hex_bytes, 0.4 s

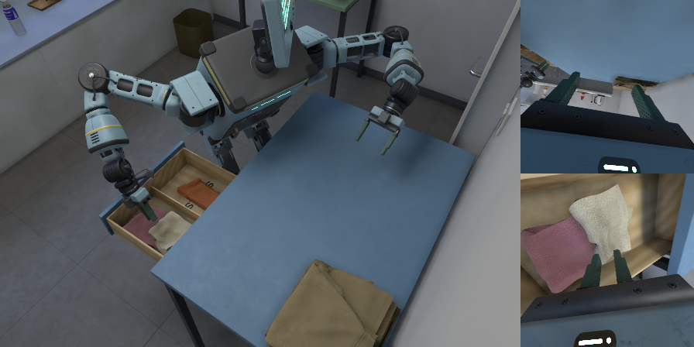R -418 1201 792, 40 86 -33, 71 -52 -48, 23. L 353 1026 960, -53 61 -59, 74 -1 -67, 90. Base. Camera 1962, -2 77 63, 100 3 0

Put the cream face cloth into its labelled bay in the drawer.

8B39A0791B1B899815B798008008008008008002D8800800800
